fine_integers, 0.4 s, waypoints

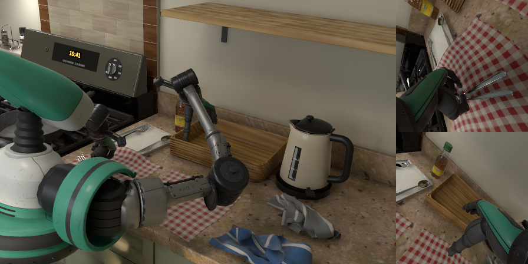R 585 -145 1076, 0 0 -100, 100 0 0, 96, tips 15 -12 123, 21 106 124, 4 106 125, -13 107 122, -28 104 102. L 422 132 933, -26 33 -90, -96 -5 26, 8, tips 17 -31 106, 18 -64 108, 6 -43 74, -10 -40 66, -22 -39 60. Base. Camera -503 -729 1638, 80 42 -42, 48 -87 4
58485,-14524,107588,-22208,-22212,9,9600,1495,-1204,12306,2110,10564,12424,395,10632,12533,-1254,10668,12163,-2815,10435,10223,42192,13153,93304,-21405,21257,6696,812,1742,-3065,10596,1798,-6408,10762,649,-4346,7378,-1009,-4008,6575,-2159,-3885,5957,0,0,0

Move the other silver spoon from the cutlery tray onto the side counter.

58493,-14535,107587,-22211,-22213,5,9600,1492,-1200,12307,2113,10562,12425,393,10631,12533,-1256,10666,12164,-2816,10434,10224,44016,12178,98050,-20820,21742,6577,837,1737,-2981,10648,1796,-6404,10756,572,-4319,7370,-1014,-4010,6587,-2118,-3899,5883,-12,15,2
